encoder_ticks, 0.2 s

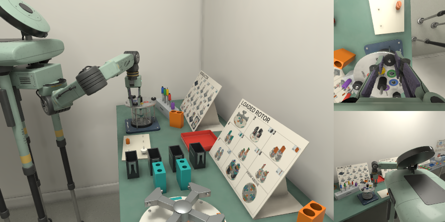R joints 34 114 -74 117 -62 93 165, 567 204 178, 0 0 -100, -98 -20 0, 27. Torso joints 618. Base. Camera 985 -1035 624, -18 91 -36, 98 18 -3
2431,3342,1206,3374,1343,3102,3931,27,618,0,0,2048

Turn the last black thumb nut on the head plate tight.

2431,3344,1205,3374,1344,3102,3935,18,618,0,0,2048
